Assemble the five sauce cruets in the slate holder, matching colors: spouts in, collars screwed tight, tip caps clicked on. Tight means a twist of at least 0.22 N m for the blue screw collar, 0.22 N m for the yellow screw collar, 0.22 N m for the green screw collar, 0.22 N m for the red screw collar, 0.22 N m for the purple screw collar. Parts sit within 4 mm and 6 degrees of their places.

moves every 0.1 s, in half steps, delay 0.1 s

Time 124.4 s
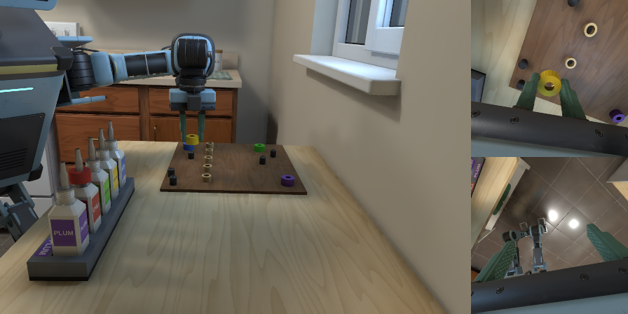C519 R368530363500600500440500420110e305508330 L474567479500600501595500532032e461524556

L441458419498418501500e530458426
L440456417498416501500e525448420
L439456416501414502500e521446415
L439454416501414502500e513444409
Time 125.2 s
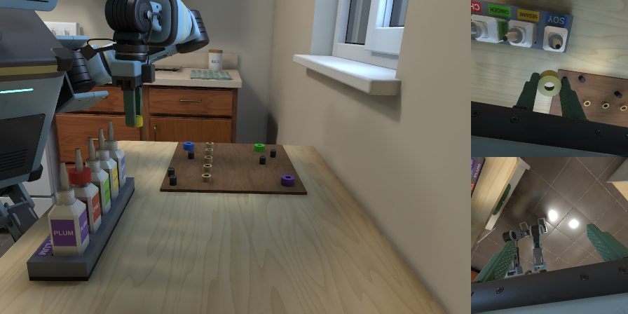C519 R368530363500600500440500420110e305508330 L448549445499600501504500600032e469502518

L447478427500428500500
L465502451498450501500
L482512476498470501500
L494508492
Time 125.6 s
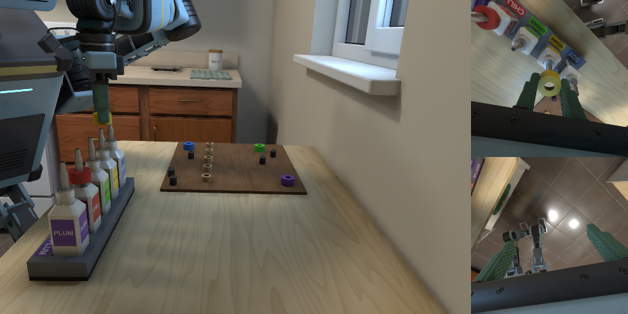C519 R367530362500600500440500420110e305508330 L437544429499600501453499588032e465493501

hold
hold
L501502502
L501512502
L502526499
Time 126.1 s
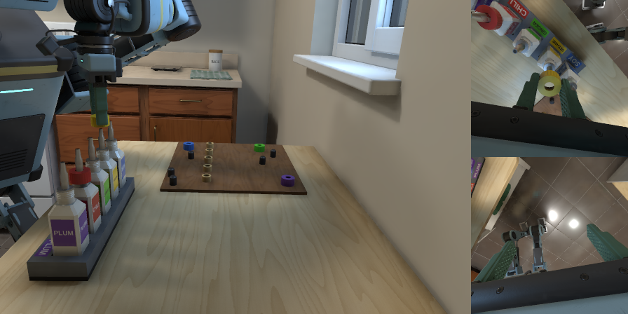C519 R368530363500600500440500420110e305508330 L436545428499600500448500585032e465493500

L502540499
L500546500
L500542500
L500534500
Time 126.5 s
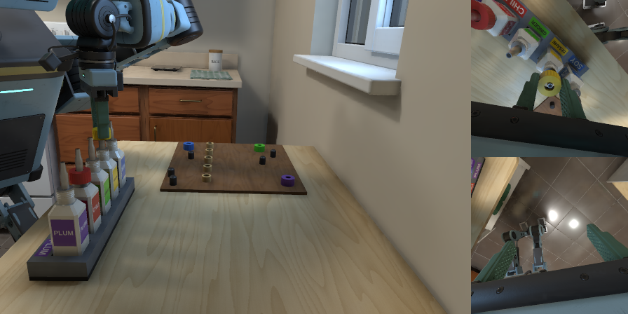C519 R368530363500600500440500420110e305508330 L436553428499600500448499585032e466496499

L500526500
L500520500
L500512500
hold
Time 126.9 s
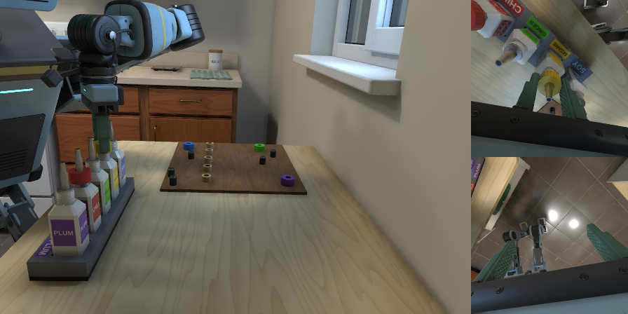C519 R368530363500600500440500420110e305508330 L436559428499600500448500585032e467499499

hold
L500506500500548500500
L501506502500596500500e509522498
L501506502500614500500
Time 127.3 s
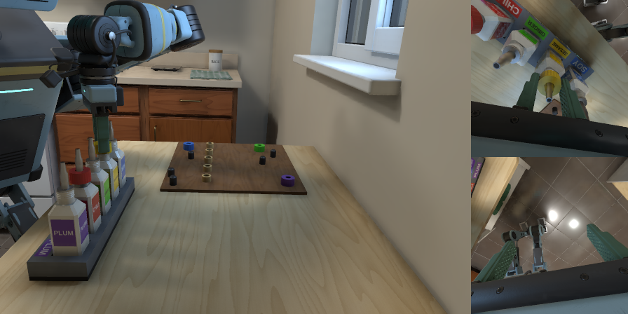C519 R368530363500600500440500420110e305508330 L436559428499600500452500588032e468500498

L501506502500618500500
L500506500500620500500e509524498
L500506500500620500500
L500506500500618500500
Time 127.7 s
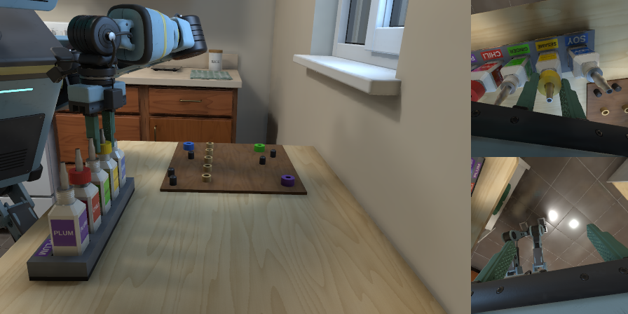C519 R368530363500600500440500420110e305508330 L436559428499600500544500590032e470505498

L501506502498618501500e506524498
L500506500498620501500
L500506500498620501500
L500506500498620501500e505522496
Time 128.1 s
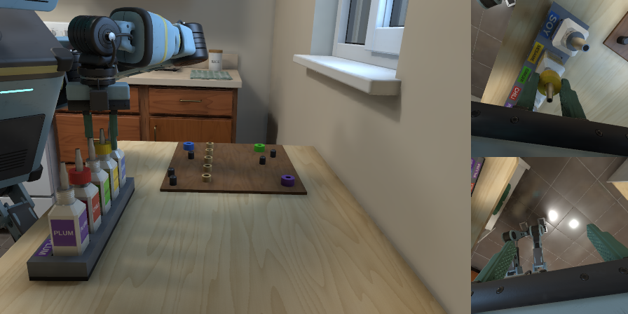C519 R368530363500600500440500420110e305508330 L436559429499600501597500523032e471510497

L502506499498618501500
L500506500498618501500
L500506500498620501500e503518497
L500506500500620500500
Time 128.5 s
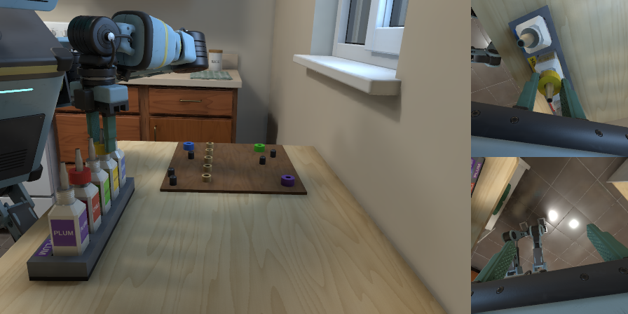C519 R368530363500600500440500420110e305508330 L437559429500600501580501440032e472515496

L499506498500618500500
L500506500498618501500
L500506500498620501500e502520496
L499506498500620500500
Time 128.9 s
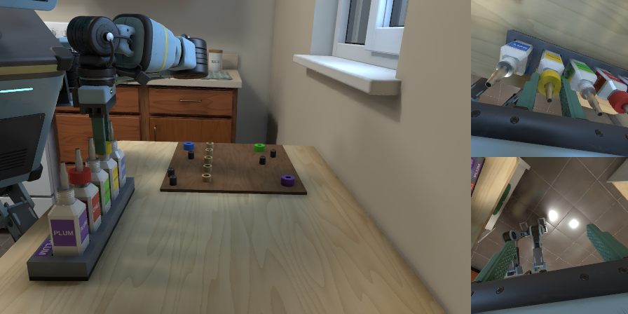C519 R368530363500600500440500420110e305508330 L437560428500600501504501400032e472519495

L499506498500620500500e502518496
L500506500498618501500
L500506500498608501500
L500506500500568500500
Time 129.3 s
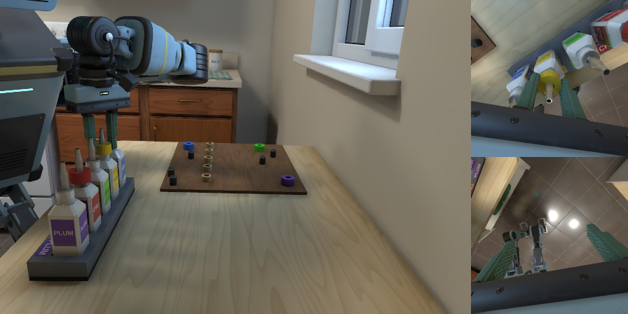C519 R368530363500600500440500420110e305508330 L437560428500600500425501434032e473522494

L500506500500526500500
hold
hold
L500506500501500502512
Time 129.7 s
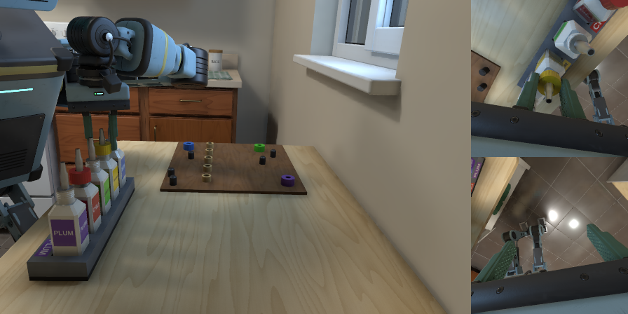C519 R368530363500600500440500420110e305508330 L437560428501600500409501459032e473524493

hold
hold
hold
L500500500498494501500e499486506
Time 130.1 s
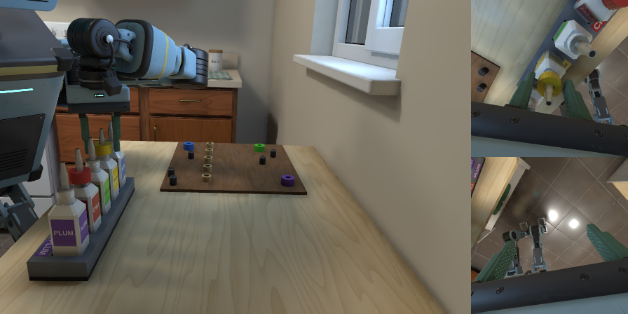C519 R368530363500600500440500420110e305508330 L437560428500600501409500459044e473524493

Re500500500 L500498500500454500500e499460514
L501498502500410500500
L501498502500388500500e496472508
L500500500500384500500
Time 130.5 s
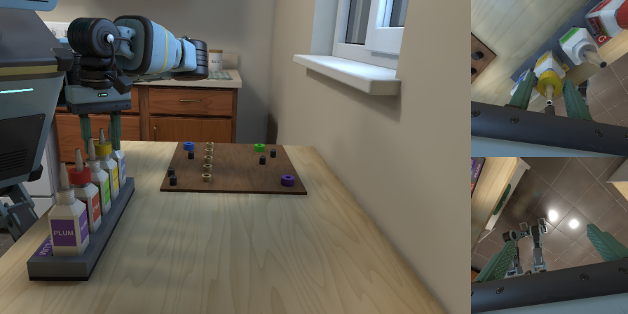C519 R368530363500600500440500420110e305508330 L437560428500600501421500439044e472519495

L500498500500382500500
L500500500500382500500e497484503
L501500502501384502500
L500498500501384502500e495478504
